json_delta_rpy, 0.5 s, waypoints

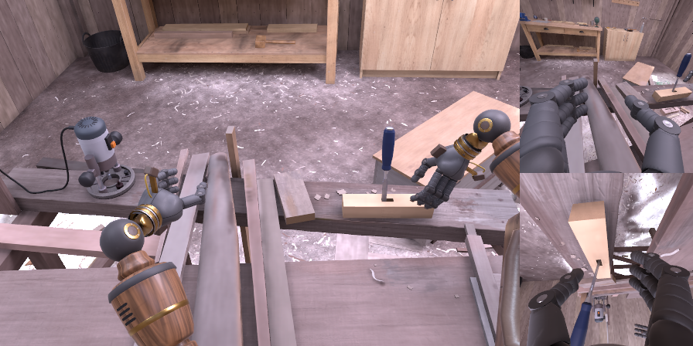R 575 -543 906, 35 43 -83, -76 65 1, 69, tips 0 -44 145, 23 43 146, 0 43 147, -23 43 147. L 817 -17 1063, 53 -80 -27, -83 -56 3, 55, tips 0 37 145, 23 -36 147, 0 -36 147, -23 -36 147. Camera 100 237 1711, 64 -40 -65, -58 -81 -8

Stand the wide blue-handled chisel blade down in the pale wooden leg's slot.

{"right": {"position": {"x": -16.5, "y": -6.8, "z": 19.0}, "rotation": {"roll": 0.2, "pitch": 0.0, "yaw": 0.1}, "thumb": {"thumb_x": 0.0, "thumb_y": -0.4, "thumb_z": 0.0}, "middle": {"middle_x": 0.0, "middle_y": 0.4, "middle_z": 0.0}, "ring": {"ring_x": 0.0, "ring_y": 0.4, "ring_z": 0.0}}, "left": {"position": {"x": -0.6, "y": -0.5, "z": 1.0}, "thumb": {"thumb_x": 0.0, "thumb_y": 0.4, "thumb_z": 0.0}, "index": {"index_x": 0.0, "index_y": -0.4, "index_z": 0.0}, "middle": {"middle_x": 0.0, "middle_y": -0.4, "middle_z": 0.0}, "ring": {"ring_x": 0.0, "ring_y": 0.5, "ring_z": -0.7}}}
